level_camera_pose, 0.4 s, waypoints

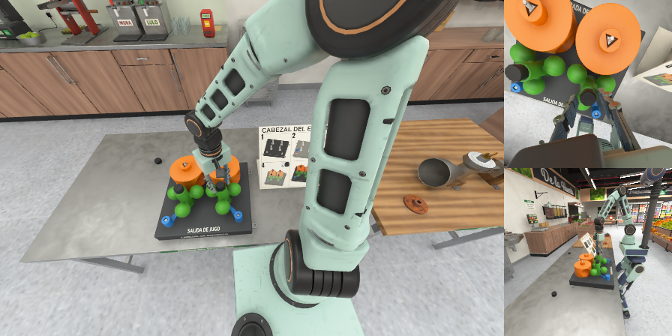R -120 532 333, -2 100 -1, 77 2 63, 48. Base. Camera 672, 0 80 61, 100 0 0
R470633333498600499577502563048 B500500500

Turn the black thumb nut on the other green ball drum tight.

R470633333499600499497501600048
